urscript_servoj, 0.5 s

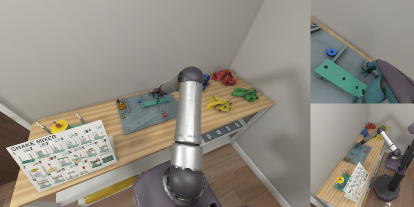R joints 30 64 18 77 4 6 -27, 688 -151 56, 1 4 -100, 100 -4 1, 59, tips 15 10 125, 24 84 126, 6 84 126, -10 40 66, -22 39 60. Torso joints 811. Base. Camera 16 123 834, 61 -24 -75, -37 -93 0
servoj([0.5192, 1.1156, 0.3125, 1.3467, 0.0628, 0.1001, -0.4676])
rq_move(98)
set_thumb([0.015, 0.010, 0.125])
set_index([0.024, 0.084, 0.126])
set_middle([0.006, 0.084, 0.126])
set_ring([-0.010, 0.040, 0.066])
set_little([-0.022, 0.039, 0.060])
set_torso([0.811])
set_base([0.000, 0.000, 0.0000])

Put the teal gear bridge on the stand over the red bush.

servoj([0.5120, 1.1149, 0.3079, 1.3462, 0.0652, 0.0988, -0.4634])
rq_move(99)
set_ring([-0.010, 0.040, 0.065])
